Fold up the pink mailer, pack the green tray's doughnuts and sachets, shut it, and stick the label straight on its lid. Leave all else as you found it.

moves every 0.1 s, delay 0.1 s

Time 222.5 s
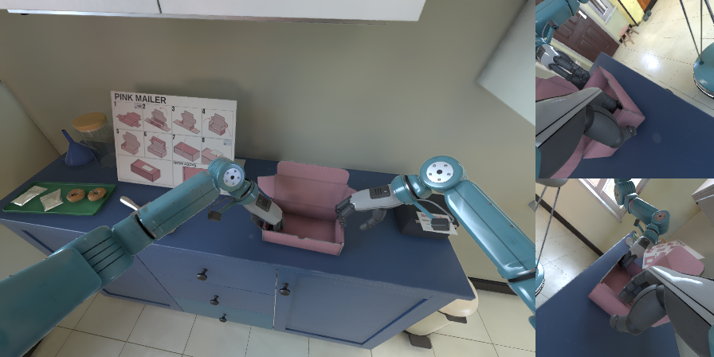C544 R554621331490599502403490523036t515521624i521572625m504572625e600585260 L498636338496598517404492525003t519461622i521443624m509443621e425591292 E510544

hold
R499503501
R498506501 Lt505469484i499514494m496516491
R498507501
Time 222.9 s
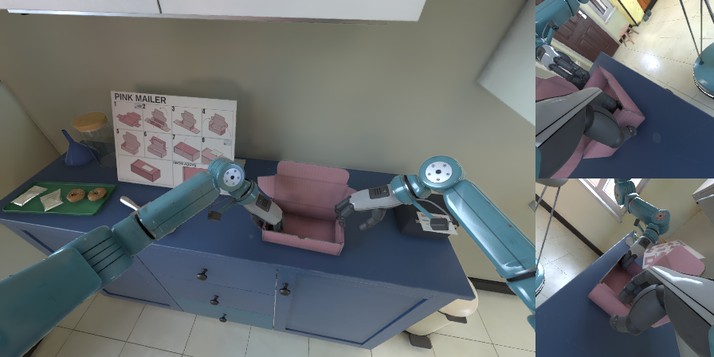C544 R554622331490599502403490522036t515521624i521572625m504572625e599585260 L498636338496598517404492525003t519461622i521443624m508443621e425591292 E510544

R500507501
R501509500
R502511500m499502501
R502512500i500501500m499503502
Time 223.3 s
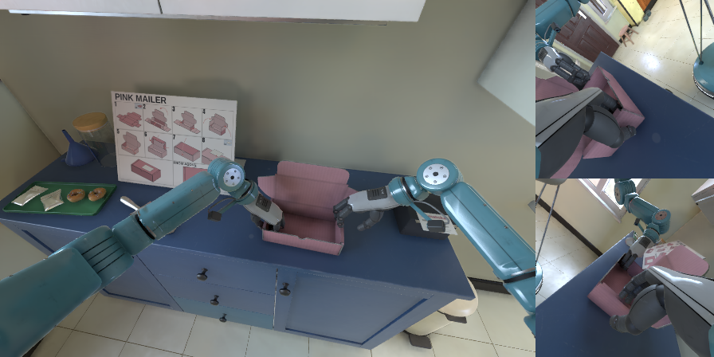C544 R553623332489599503403488522035t515521624i521572625m505570623e599586260 L498636339496598518404492525003t518461622i521442624m506443621e425591292 E510544

R503513500
R503514500m499504503
R503515499m499504504
hold
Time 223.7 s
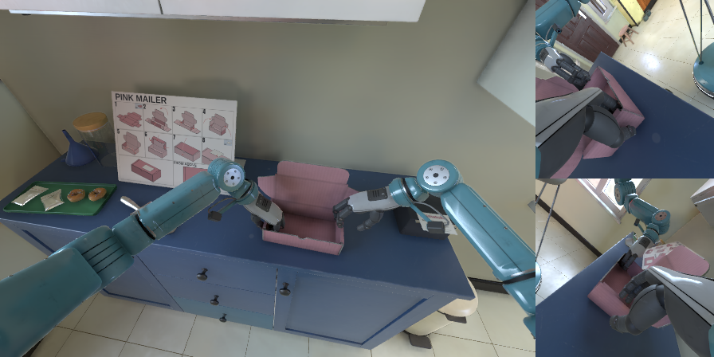C544 R553623332488599504403487522036t515521624i521572625m504571623e599586260 L498636339496598518404492525003t518461622i521442624m506443621e425591292 E510544

Rm499504505
hold
Rm499505505
hold
R504516500m499506505
R504518500
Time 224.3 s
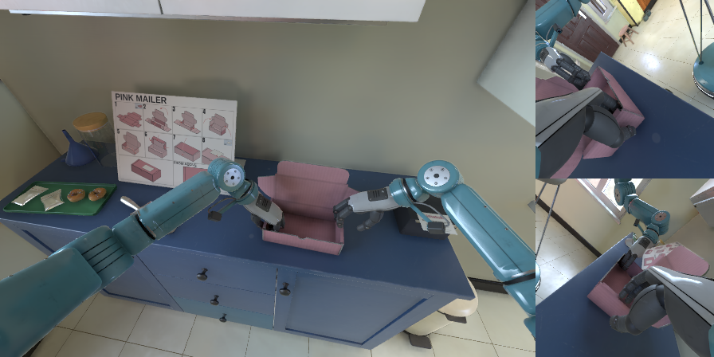C544 R553623332487599504403487522036t515521624i521572625m504571624e599586260 L498636339496598518404492525003t518460622i521442624m506443622e425591293 E510544

Lt505470484m499515491
R504518499m498507506
hold
hold
R502511500
